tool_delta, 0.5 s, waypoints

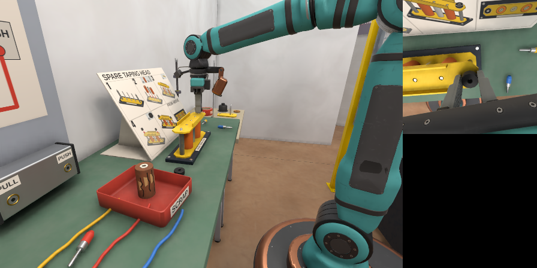R -11 186 795, 0 100 0, 10 0 99, 28. Camera 303, 0 35 94, 100 0 0

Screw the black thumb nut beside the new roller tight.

R499499500500500500514
